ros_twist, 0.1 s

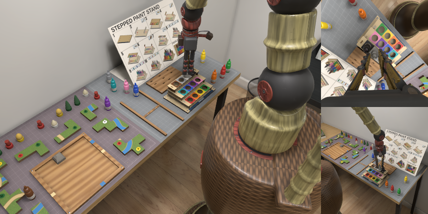R 316 -438 919, 0 1 -100, -24 97 1, 26. Base. Camera 229 581 1722, 14 -68 -72, -98 -20 0

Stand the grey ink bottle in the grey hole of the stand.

twist: {linear: {x: 0.001, y: -0.006, z: 0.108}, angular: {x: 0.00, y: 0.00, z: 0.00}}
gripper: {position: 0.026}
cmd_vel: {linear: {x: 0.000, y: 0.000}, angular: {z: 0.00}}
